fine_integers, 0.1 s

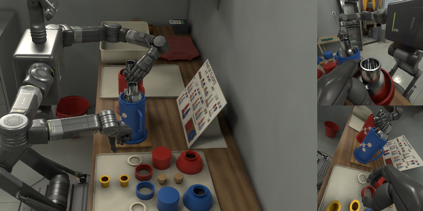R 326 -376 191, 0 0 -100, 43 90 0, 36, tips 15 21 124, 23 72 125, 6 72 125, -10 40 66, -22 39 60. L 396 121 229, -60 8 -79, 30 95 -13, 96, tips 17 19 120, 22 -111 121, 5 -114 122, -12 -110 121, -28 -105 102. Base. Camera 341 -1527 1181, 10 82 -57, 99 -10 4
32573,-37556,19138,-6898,-30647,-7,3579,1505,2127,12432,2343,7220,12546,599,7192,12499,-984,4019,6560,-2159,3926,5952,39582,12135,22883,-4295,-24499,344,9600,1746,1905,11960,2247,-11147,12054,520,-11415,12182,-1163,-11002,12067,-2816,-10506,10178,0,0,0

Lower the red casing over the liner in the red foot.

32567,-37539,19132,-6895,-30645,-9,3609,1519,2066,12432,2341,7229,12546,597,7178,12496,-985,4019,6571,-2139,3918,5971,39454,12207,22564,-7237,-23741,-688,9600,1177,-727,12432,2045,-8546,12646,623,-9506,12458,-963,-9909,12320,-2847,-10627,10085,-8,-6,1
